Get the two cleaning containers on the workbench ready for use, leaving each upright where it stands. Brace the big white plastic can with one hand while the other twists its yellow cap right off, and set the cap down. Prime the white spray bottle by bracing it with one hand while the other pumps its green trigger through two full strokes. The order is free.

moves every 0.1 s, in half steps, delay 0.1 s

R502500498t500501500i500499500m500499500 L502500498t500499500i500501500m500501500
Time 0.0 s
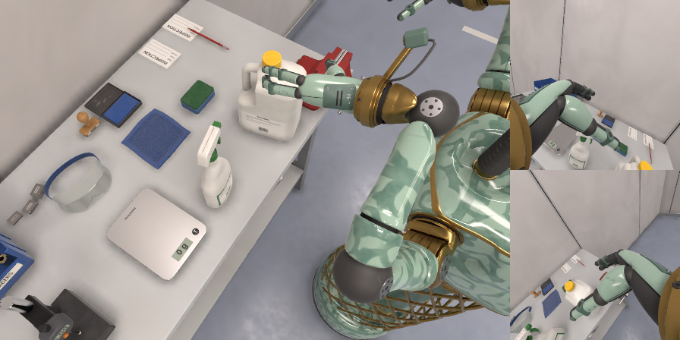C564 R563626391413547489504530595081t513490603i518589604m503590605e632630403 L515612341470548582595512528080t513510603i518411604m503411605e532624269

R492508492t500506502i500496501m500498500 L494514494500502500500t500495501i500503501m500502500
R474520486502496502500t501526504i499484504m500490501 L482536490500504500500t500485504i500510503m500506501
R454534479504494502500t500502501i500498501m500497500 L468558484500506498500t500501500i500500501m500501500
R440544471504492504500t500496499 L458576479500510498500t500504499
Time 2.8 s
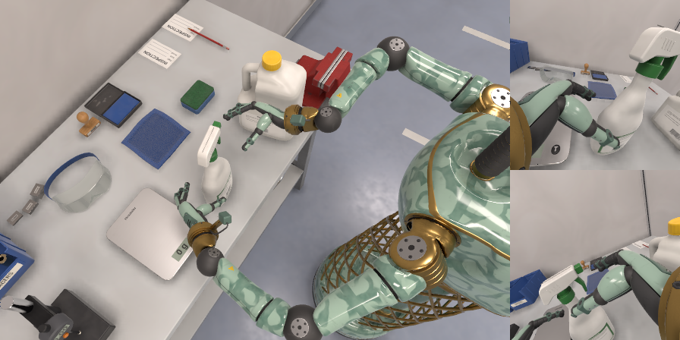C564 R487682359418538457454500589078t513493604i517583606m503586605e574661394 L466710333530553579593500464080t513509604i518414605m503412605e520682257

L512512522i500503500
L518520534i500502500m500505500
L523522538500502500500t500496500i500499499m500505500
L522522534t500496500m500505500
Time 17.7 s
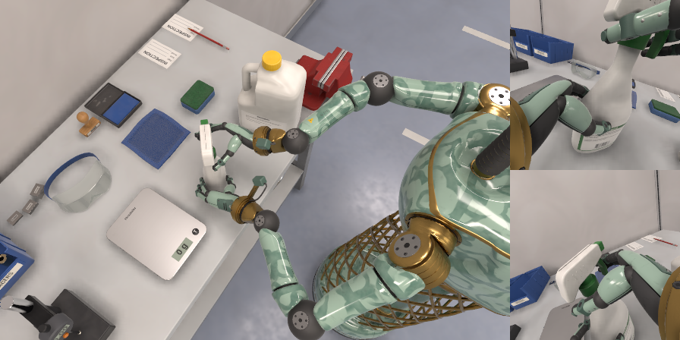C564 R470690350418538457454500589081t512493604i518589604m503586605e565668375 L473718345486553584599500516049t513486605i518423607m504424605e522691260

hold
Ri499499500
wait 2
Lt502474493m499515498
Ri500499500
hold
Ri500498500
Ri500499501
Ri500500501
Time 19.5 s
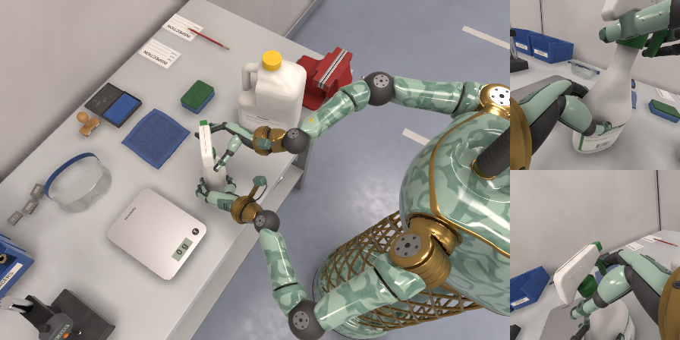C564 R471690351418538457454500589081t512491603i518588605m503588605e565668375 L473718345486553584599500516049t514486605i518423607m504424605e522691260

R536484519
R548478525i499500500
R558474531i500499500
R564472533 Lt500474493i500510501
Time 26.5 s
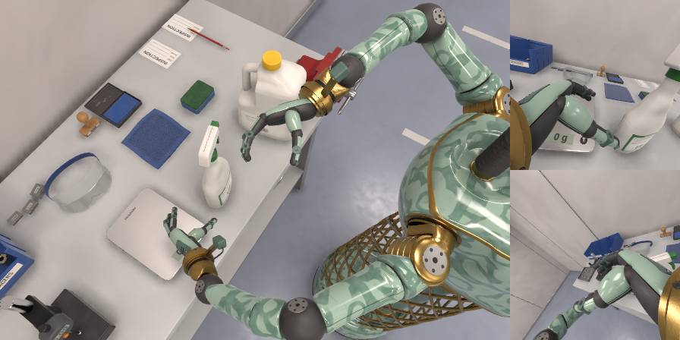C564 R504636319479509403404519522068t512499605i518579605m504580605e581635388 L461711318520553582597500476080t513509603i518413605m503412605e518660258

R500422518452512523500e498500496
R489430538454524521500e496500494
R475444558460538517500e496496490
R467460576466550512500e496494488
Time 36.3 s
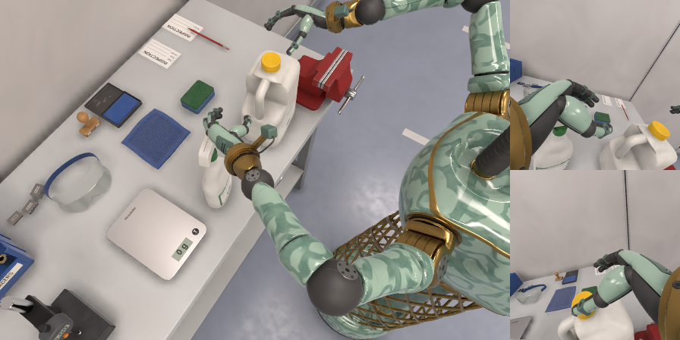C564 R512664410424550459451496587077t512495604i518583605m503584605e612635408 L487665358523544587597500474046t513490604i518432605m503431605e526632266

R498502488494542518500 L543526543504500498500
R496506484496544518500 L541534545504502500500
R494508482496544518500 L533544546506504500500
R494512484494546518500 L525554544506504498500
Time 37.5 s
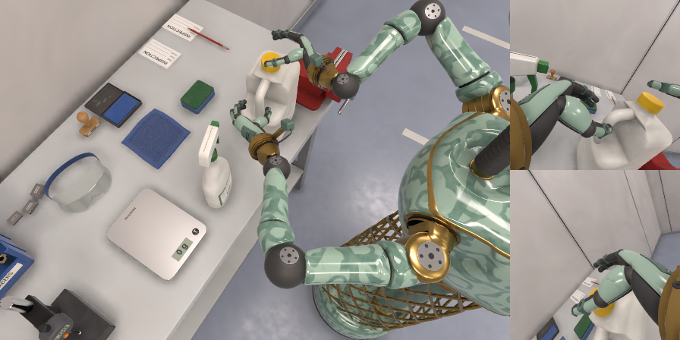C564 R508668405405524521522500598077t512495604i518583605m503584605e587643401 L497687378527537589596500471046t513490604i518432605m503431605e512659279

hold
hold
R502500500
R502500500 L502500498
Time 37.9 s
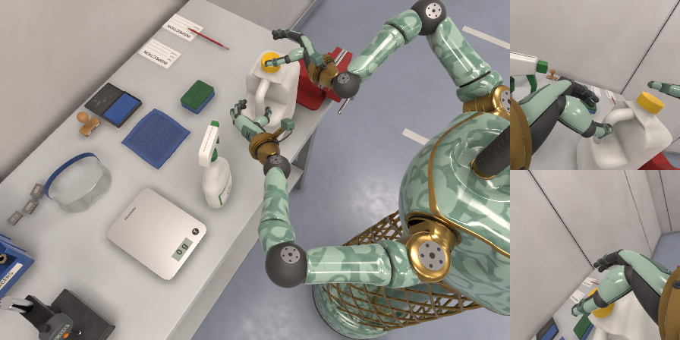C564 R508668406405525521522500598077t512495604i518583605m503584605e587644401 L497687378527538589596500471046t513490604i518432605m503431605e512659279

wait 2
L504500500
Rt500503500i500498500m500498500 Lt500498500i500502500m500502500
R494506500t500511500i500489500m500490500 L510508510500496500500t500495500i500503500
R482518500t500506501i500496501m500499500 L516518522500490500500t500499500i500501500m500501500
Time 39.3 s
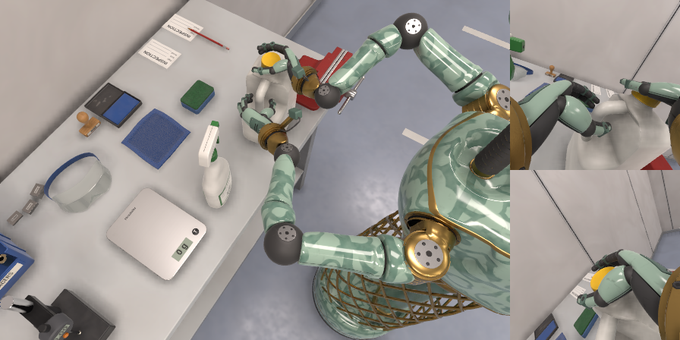C564 R500679406405525521522500598050t513510605i518572606m503573605e580650398 L500692387522538590597500476039t513487604i518435605m503435605e512663289

hold
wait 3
R504498498
R506498498
R506498498
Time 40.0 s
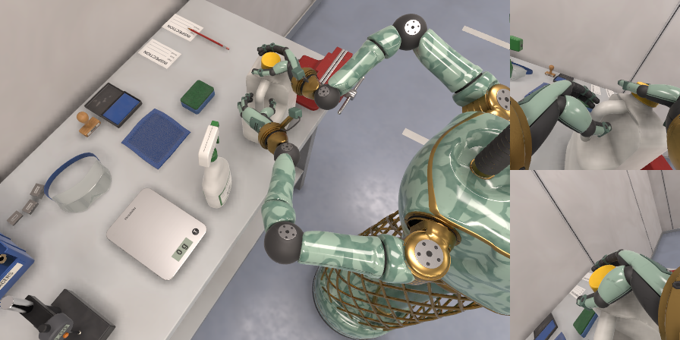C564 R500679406405525521522500598052t512507604i518571605m503572605e580651398 L500693387522537590597500476039t513487604i518435605m503435605e512663289

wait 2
Rt500502500i500498500m500498500 Lt500499500i500502500m500502500
Rt500505500i500495500m500495500 Lt500495500i500505500m500505500
Ri500495500m500495500 Lm500505500
Rt500505500i500495500m500495500 Li500505500m500505500
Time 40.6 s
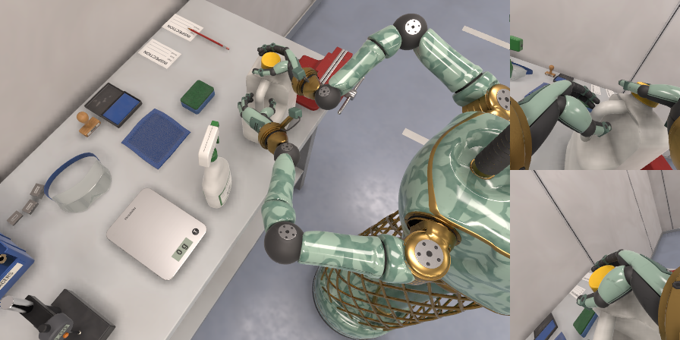C564 R500679406405525521522500598048t513509604i518569605m503570605e580650398 L500693387522537590597500476036t513486604i518436605m503436605e512663289

Rt500504500i500495500m500495500 Lt500496500i500505500m500505500
Rt500504500i500495500m500495500 Lm500500499
Rt500504500i500495500m500495500 Lt500496500i500499500m500499499
Rt500504500i500495500m500495500 Lt500496500i500499500
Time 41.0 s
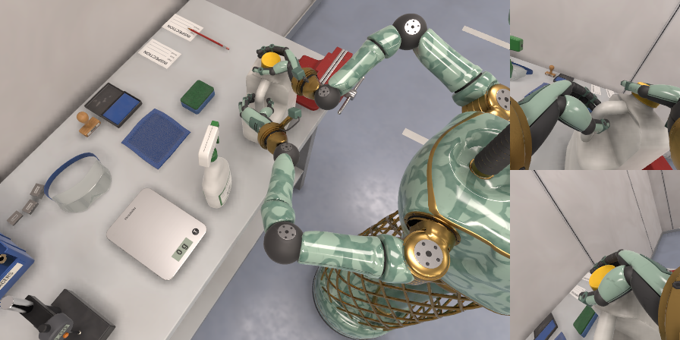C564 R500679406405525521522500598037t513514604i518563605m503564605e580650398 L500693387522537590597500477027t513481604i518441605m503440606e512663289

Rt500504500i500495500m500495500 Lt500496500
Rt500504500i500495500m500495500 Lt500496500
Rt500499500i500495500m500495500 Lt500496500
Ri500499500m500495500
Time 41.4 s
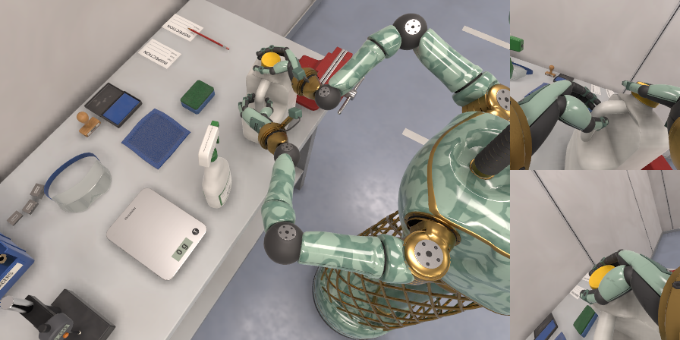C564 R500679406405525521522500598027t513518605i518557605m503558605e580650398 L500692387522537590597500476024t513476604i518440605m503438605e512663289

Rm500495500 Lt500497500
Ri500501500m500494500 Lt500497500
Rm500494500 Lt500499500
Rm500494500 Lt501487496i499510498m500504499
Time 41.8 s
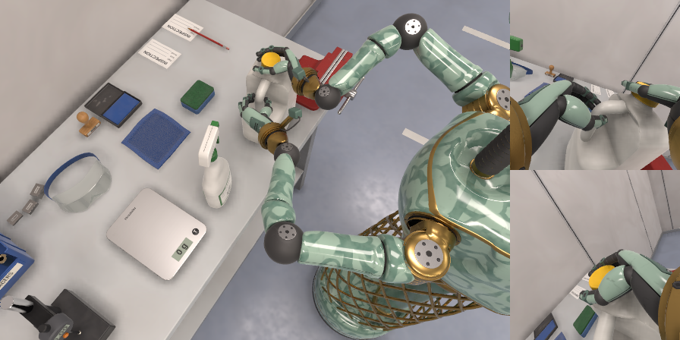C564 R500679406405525521522500598025t513516605i518556605m503552606e580650398 L500692387522537590597500476021t513473604i518440605m503438605e512663289

Rm500494500 Lt504469484i499524492m500512497
Rm500494500 Lt507456468i499534483m501518493
Rt501516496i500490497m500495497 Lt508457467i499534483
Rt504536486i499477491m501489493 Lt508456467i499535482m501518493
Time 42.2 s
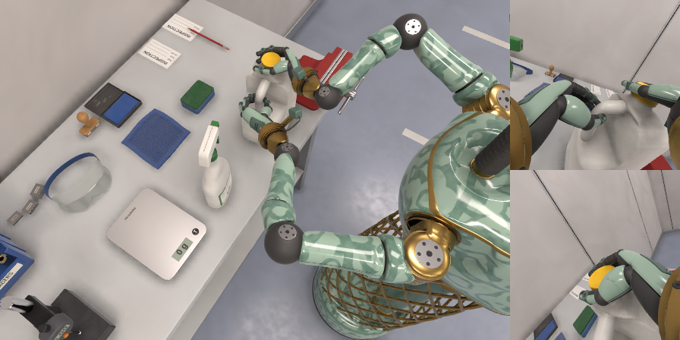C564 R500679406405525521522500598023t513516605i518557605m503546607e580650398 L500692387522538590597500476016t513470604i518442605m504440605e512663289

Rt507548472i499469483m501483488 Lt508457467
Rt506543473m501482488
Rt505537478i499477488 Lt508456466
Rt505534481i499480490
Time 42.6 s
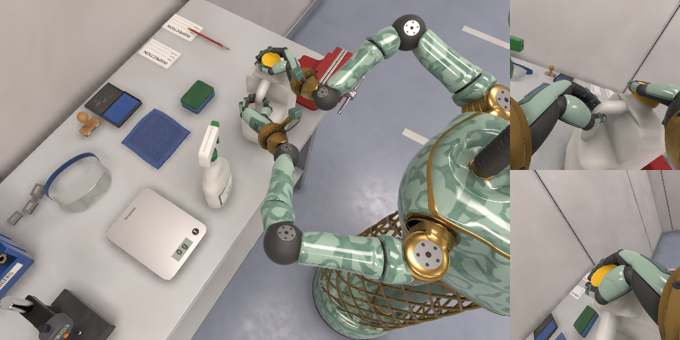C564 R499679406406525522522499598000t514531599i518545600m504542602e580650398 L500692387522537590597500476016t513471604i518443605m504441605e512663289

Ri499480491m501485492
Rt505536478
hold
hold
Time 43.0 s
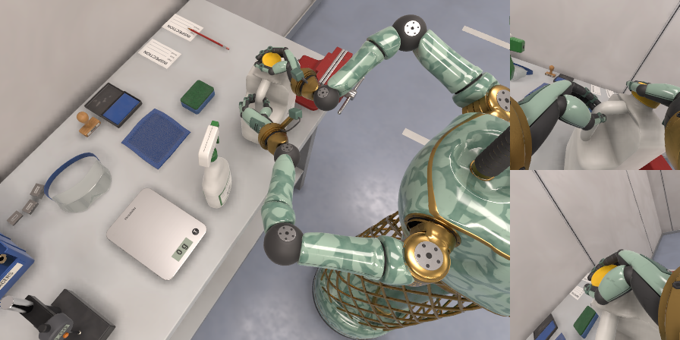C564 R499679406406525522522499597003t514528601i518546601m503542602e580650398 L500692387522537590597500476016t513471604i518443605m504441605e512663289

hold
hold
hold
hold
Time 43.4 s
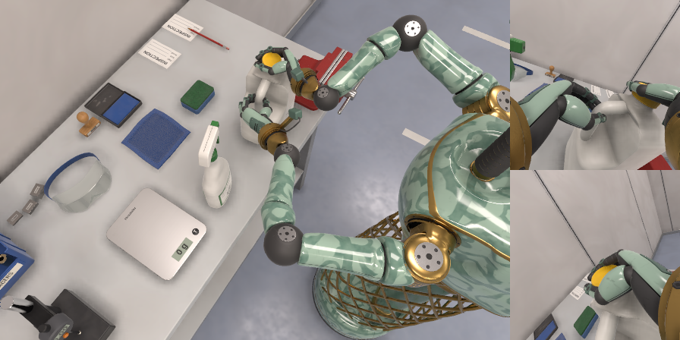C564 R499678405406525522522499597003t514528601i518546601m503542602e580650398 L500692387522537590597500476016t513471604i518443605m505441605e512663289

hold
hold
R508506504
Ri499484492m501485491
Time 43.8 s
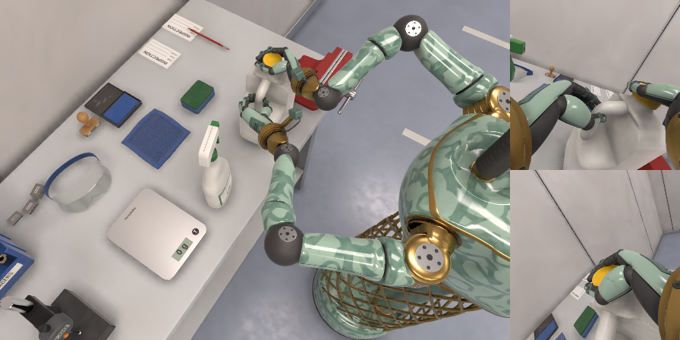C564 R499678405405525522522499598000t514530600i518543600m503542602e580650398 L500692387522537590597501476016t512470604i518443605m505441605e512663290

hold
Lt510456465m499518492
R506510504498490502500 L506510504
R504514504498476502500 L506512506
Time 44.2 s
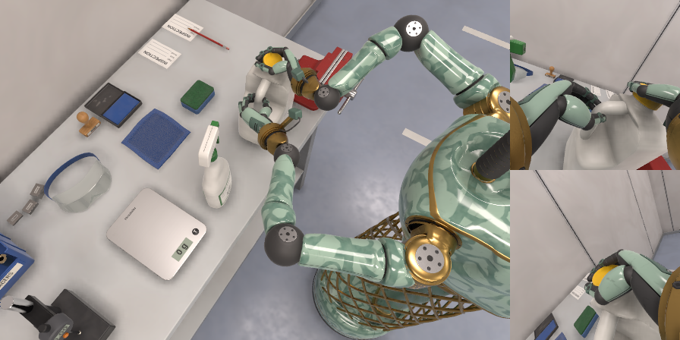C564 R499678405405525520521499598000t514530600i518543600m504541601e580650398 L500692386522537590597501476016t512470604i518443605m504441605e512663290

R504516504496468502500 L506514508
R506518504496466500500t505536476i499481489m500490494e528514530
R506518504496464500500 L502514510i498533483m501516494
R504518504494462500500 L500512512
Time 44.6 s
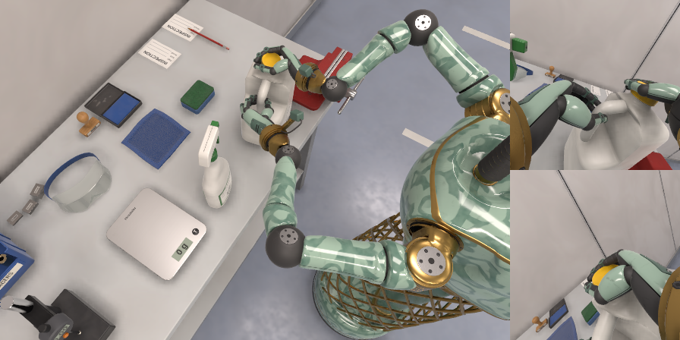C564 R498679404403525500499498600000t515531600i518543600m504540600e585651403 L501692386522537590597501476016t514473604i518445605m503444603e512664290

R506516504494462500500 Li498530484m501512496
R508516504494462502500t504535478i499482491m500491496
R510516502494460502500
R512514500494460500500
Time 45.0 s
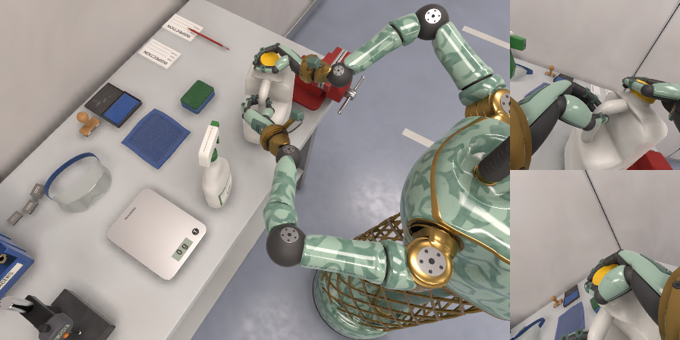C564 R498679402406525476475498597000t515531600i518543599m504540600e592652408 L501693387522537590597501476016t516474605i519446605m504445603e512664291

R512514500494460500500 Lt506452462
R512514500492462502500 L500506506
R514514500492464500500
R514514502494464500500
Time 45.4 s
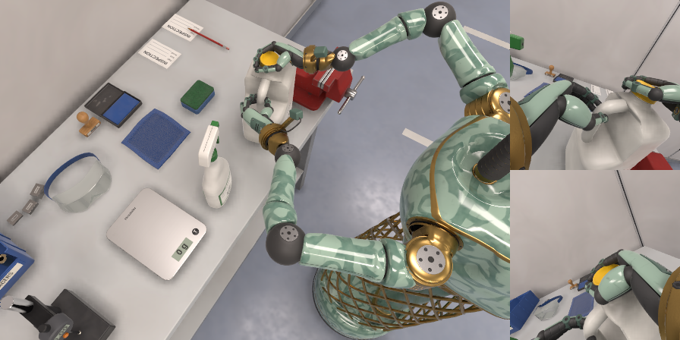C564 R498679401416525452450498586000t515531599i518543600m504540601e598654412 L501693387522537590597501477016t515473604i519445605m504444604e512664291

R514512502494464500500 L504504504t507454464m500514495
R514510502494466500500
R514506504492466500500 L504500504
R512504504492466498500 L504498504
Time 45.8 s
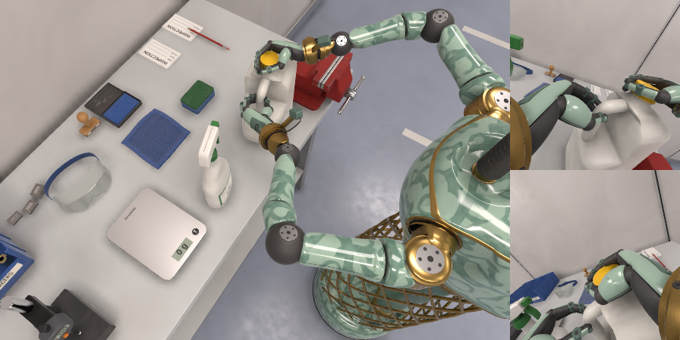C564 R500679399432526432429498570000t514531599i518543600m504540601e601661414 L501693387521537590597501477016t515472604i519444605m504443604e512664291

R510504506494476498500
L502500500
R504506504
R504506504 L500502500
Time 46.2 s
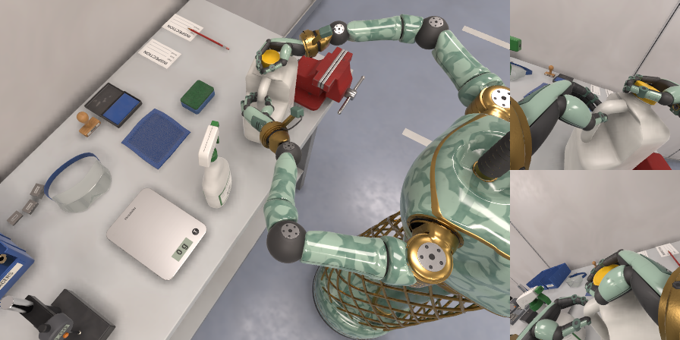C564 R501678399442525423420499560000t514531599i518542599m504540601e600666414 L501692388522537590597500477016t515472604i519444605m504443604e512663291

Ri499483491 Lt506455465
Rt504529484i499487494m500492496 Lt505459472i498527487m500512495
Rt503524490i499491497m500494498e496490498 Lt503464479i498523490m500509497e502502500
Rt502518494i499495499m500497499e494482496 Lt502470485i499518493m499506498
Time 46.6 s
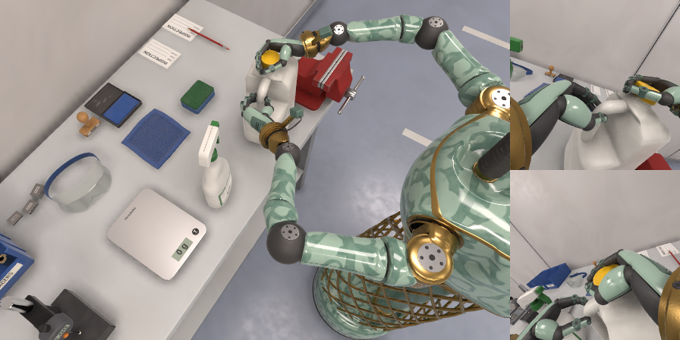C564 R501678398442525422420499560000t514531600i518543600m504540601e600666414 L501692387522537590597500477016t514472604i518444605m504443604e512663291

Rt501513497i499497500m500498500e496480496 Lt501475489i499515495m500505499
R504508508t502512497i500497500m501499500e494480496 Lt501478491i499513496m500504499
Rt501511497i500497499m500499500e494482496 Lt500480492i499512496m500504499
Rt501510498i500497499e492484496 Lt501481493i499511497m500503499
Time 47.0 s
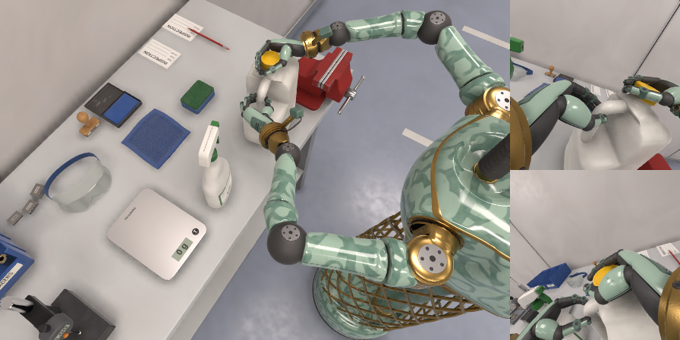C564 R501678398442525422420499560004t514528601i518547602m504542603e599661413 L501692387522537590597500477017t514472604i518443605m504442605e512663291

Re492482494 Lt500482493i499511497
Rt500509498e490478492
Ri499497500m500499500e488476490 L502504502t500483494i500511497
Rt500509498e486474488
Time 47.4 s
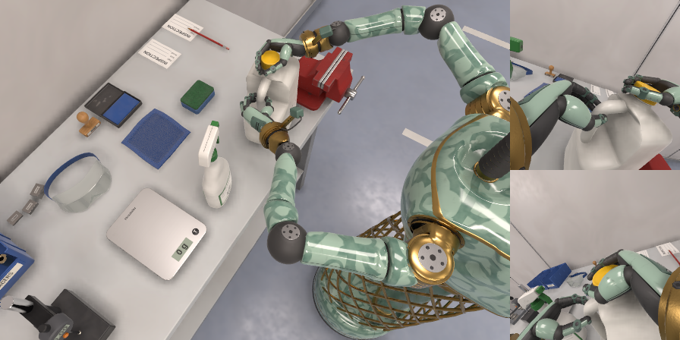C564 R501678398442525422420500560005t515527602i518547602m503543603e598657412 L501692387522537590597500476018t514472604i518442605m503441605e512663291

Re484470484 Lt500484494
Rt500508498e482472482 Li499510497
R502508508498500500500t500504499i500498499m500499500e486482486 Lm500503499
Rt499500500i500501500m500501500e492494494
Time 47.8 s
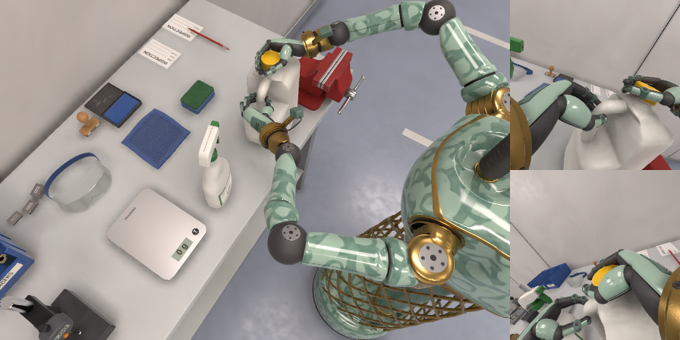C564 R501678398442525422420500560007t515526602i518548603m503543603e595650409 L501692387522537590597500477018t514472604i518442605m503441605e512663290

Rt499499500i500502500m500502500
Rt499498500i500503500m500503500
Rt499498499i500504500m500504500
Rt498491500i500512501m500516501
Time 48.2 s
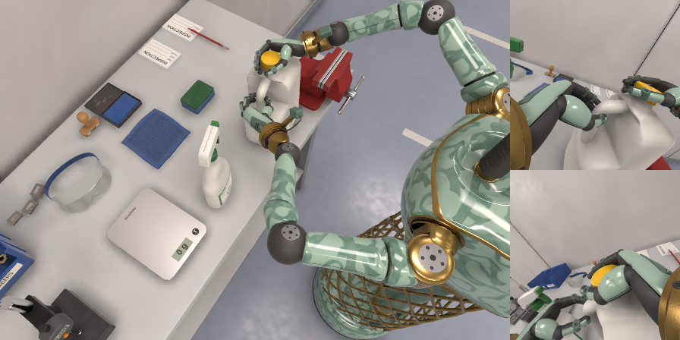C564 R501679398442525422420500560014t516522603i518551603m503545604e594649409 L501692387522537590597500476018t514472604i518442605m503441604e512663291

R504502504t497481501i500524502m500521502
Rt496473501i500524502m500524502
Rt496475499i500515501m500519501 Lt499485495
Rt497482497m500512500
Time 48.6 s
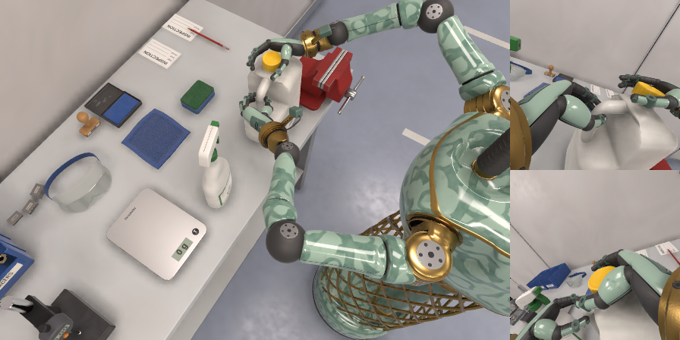C564 R501679399442524422420500560060t513499604i518575606m503569606e595649409 L501692388522537590597500476018t513472604i518442605m503441605e512663290

hold
Rt500497499
Rt501502501 L502502500
R502500498t501505502
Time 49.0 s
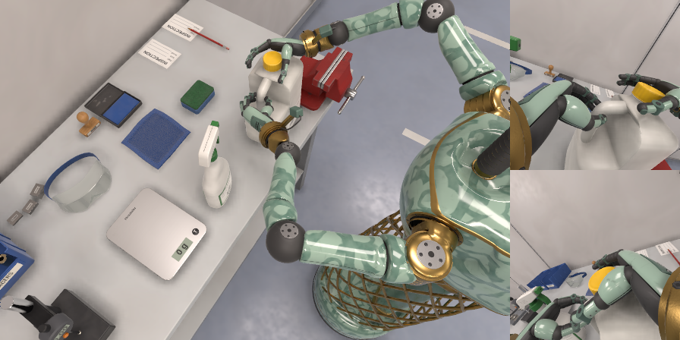C564 R501679399442524422420500560078t511487602i518577606m503577606e595649409 L501692388522537590597500476018t513472604i518442605m503441605e512663290

Rt501507502
Rt501508502
Rt502508502
Rt502507501
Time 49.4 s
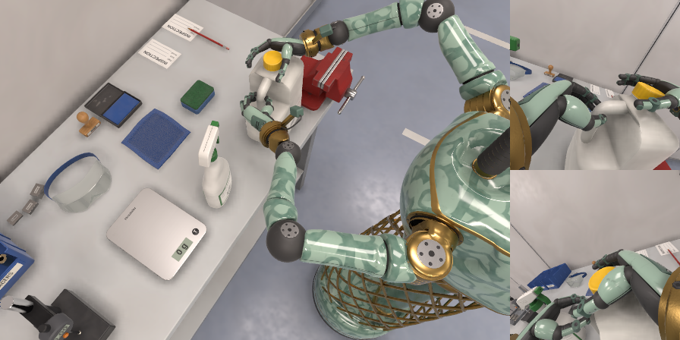C564 R502679400442524422420500560071t512493604i518577606m503577606e595649409 L501692388522537590597500476018t513472604i518442605m503441605e512663290

Rt501506501
Rt501505500
hold
hold
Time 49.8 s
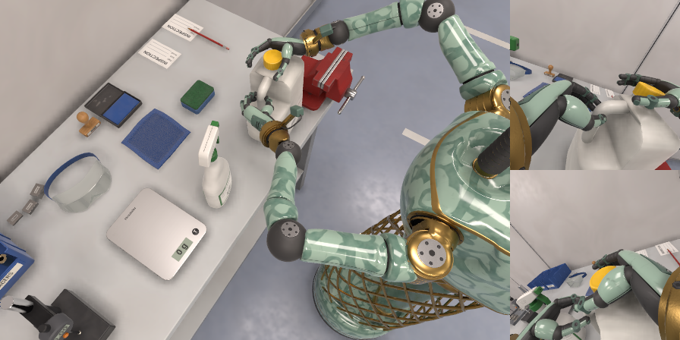C564 R502679400442524422420500560065t513500605i518577606m503577606e595649409 L501692388522538590597500477016t512470604i518442605m503442604e512663290

Lt501491497m500502500
Rt500499500 Lt501500500i500505499m500500501
L508502506t501504502i500501500m500498501
Rt499499500 Lt501505502
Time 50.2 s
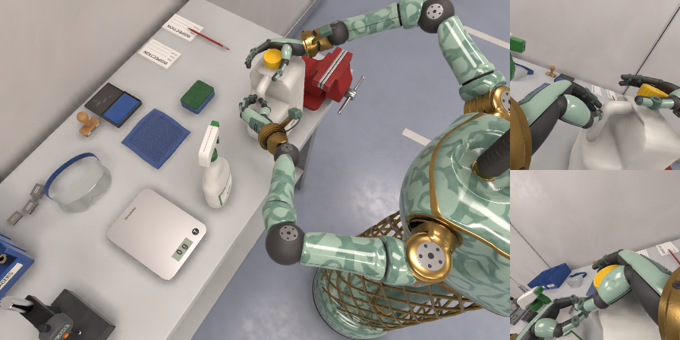C564 R501679399442524422420500560065t513500604i518577606m503577606e595649409 L500692387521537590597500477005t513463601i518446604m503444604e512663289

hold
L506500504
R502494496t499499501 Lt500501500
R502484498
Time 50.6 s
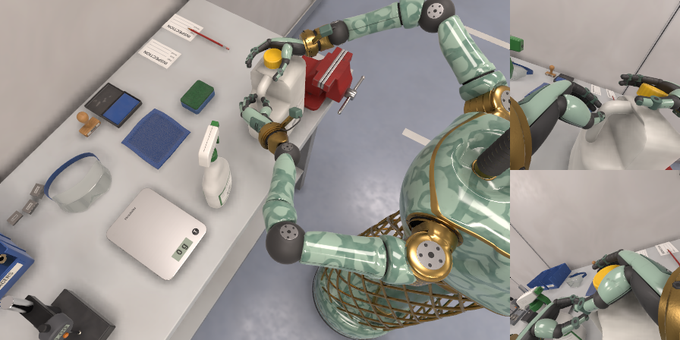C564 R501678399442524422420500560066t513499604i518577606m503577606e595649409 L500692387521537590597500477010t513467603i518446604m503442605e512663290

R502470498 Lt500499500i500502500m500501500
R502456498t500501500
R506456500 Lt500498500
R512464506t500503500 Lt500508502i500500501
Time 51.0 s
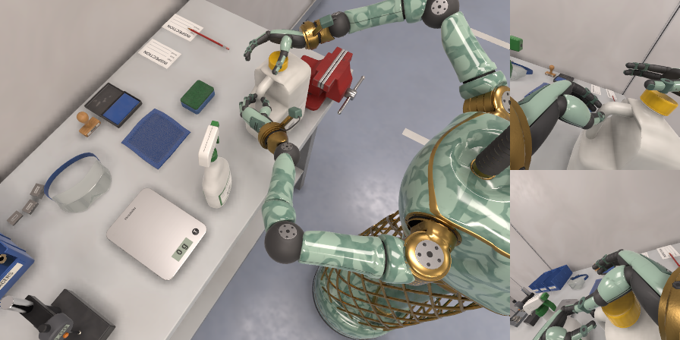C564 R501671399442524422420500560066t512498605i518577606m503577606e596645407 L500693387522537590597500477009t513466603i518446605m503443605e512663290

R516474506502518490500 Lt500510502m500503501
R520482502506542476500
R524490498508554466500
R524496496509556462500 Lm500503499
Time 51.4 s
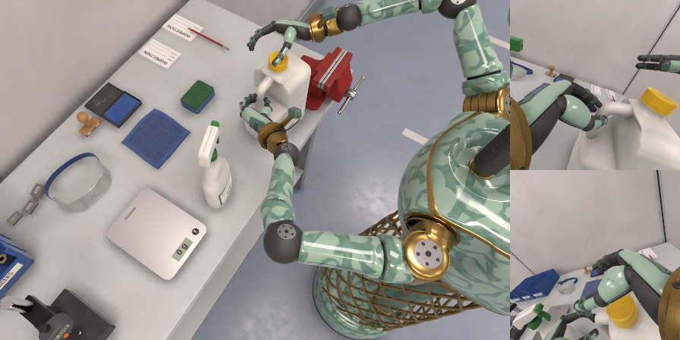C564 R503666401431534436434507575064t512501605i518577606m503577606e601637406 L500692387521537590597500477018t513475605i518445606m503444606e512663289

R522498496509558462500 Li500501500
R518500498509558462500 Lm500503499
R516502500509558462500 Lm500503499
R516504498509558462500
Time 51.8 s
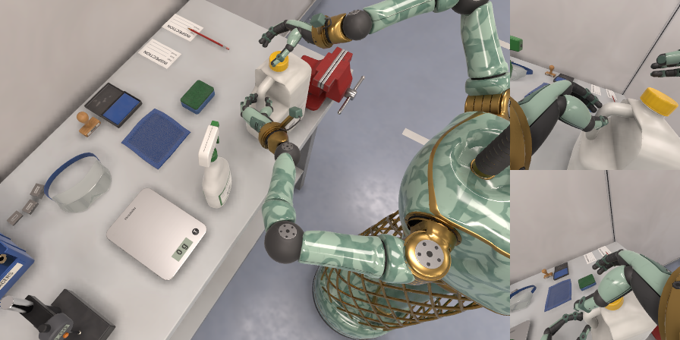C564 R506666401424558471475515596064t512501605i518577606m503577606e601629399 L500692387522537590597500477018t513476605i518446606m503445606e512663290

R516506498509558464500 Lm501503499
R516508500509558464500
R516510502509556464500
R514512502509554464500 Lm500503499
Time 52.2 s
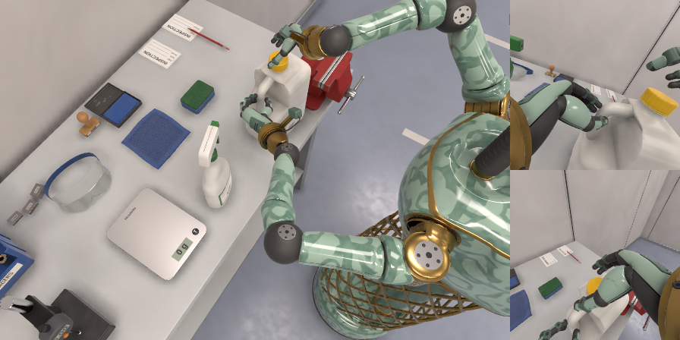C564 R509668402439579507523508597064t512501605i518577606m503577606e588624384 L500693387522537590597500477017t513476605i518446606m504445605e512663290

R512510500506540474500
R510504498502518490500
hold
R512500504
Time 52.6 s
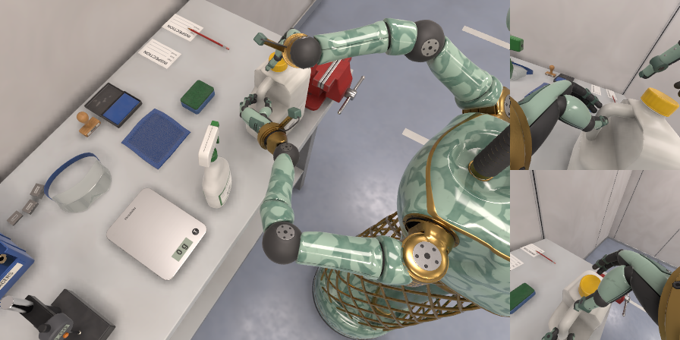C564 R510670402456587522545500589064t512501605i518577606m503577606e576632374 L500693387522537590597500477017t513476605i518446606m504446605e512663290

Li500500499m500502500
R508500502500500500500
hold
hold
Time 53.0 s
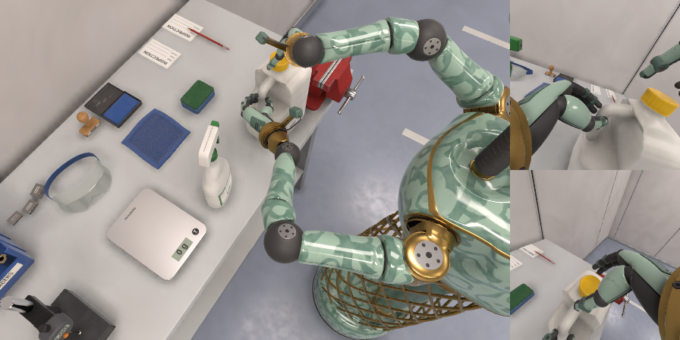C564 R510669402456587523545500589064t512501605i518577606m503577606e576632374 L500692387522538590597500477016t513476605i518446605m503447605e512663290

R510502502 Lt500507500i500493501m500493501
R516502502500502500500 Lt500511500i500488501m500486501
R518500504500504500500 Lm500486500
R518500502500504500500 L502500500m500493500
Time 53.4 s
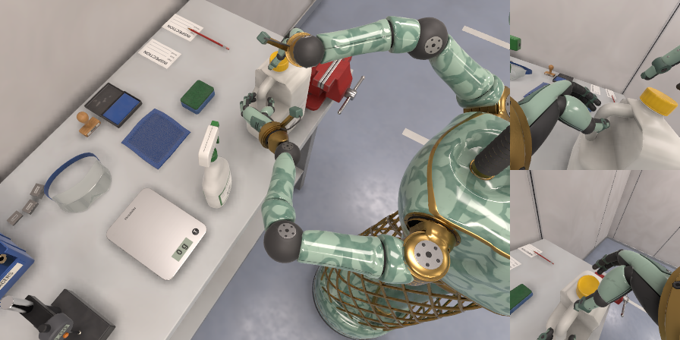C564 R512670403456587523546500589064t512501605i518577606m503577606e577631374 L501692388522538590597500476032t513483605i518438606m503438606e512663290

R516500500 L500500504500506500500
R516502500500502500500 L500500506500512500500
R516500502500504500500 L502500508500514500500
R516500502 L502500510500514500500
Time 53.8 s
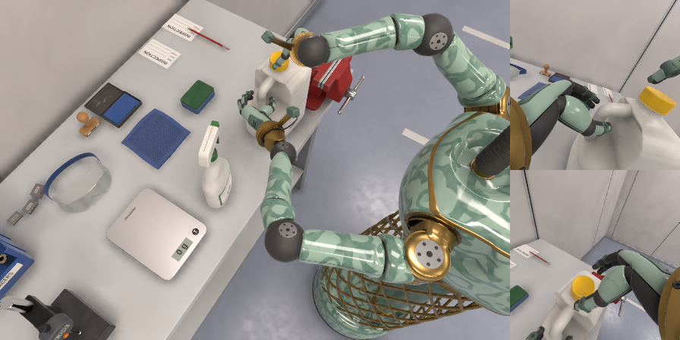C564 R514670403457587524548500588064t512501605i518577606m503577606e578630375 L500693389527537589596500471039t513486605i518435606m503434606e512663290

R512500502500502502500 L502500512500516500500
L502498510500514500500
L504498504500508500500
L504500500
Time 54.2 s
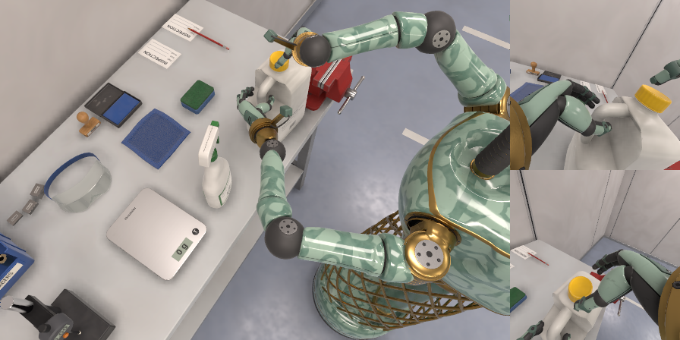C564 R515669403456586525549500587064t512501605i518577606m503577606e579629375 L500692391536537585592500461040t513487605i518434606m503434606e512663291

hold
hold
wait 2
R506502500
L506498500
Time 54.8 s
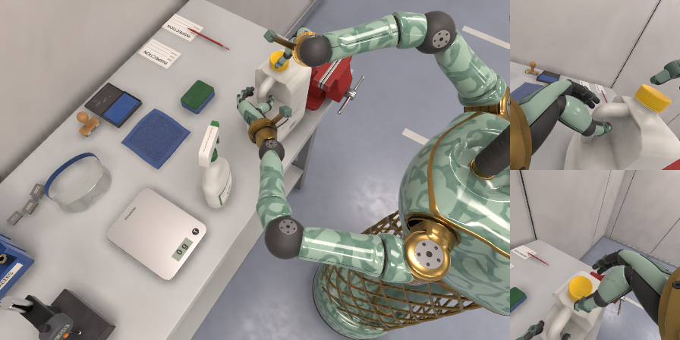C564 R515669403456586525549500587064t512501605i518577606m503577606e579629375 L500693391537537585592500460040t513487605i518434606m503434606e512663291

R506502502
L504500500
hold
hold
Lt500491500i500509500m500509500
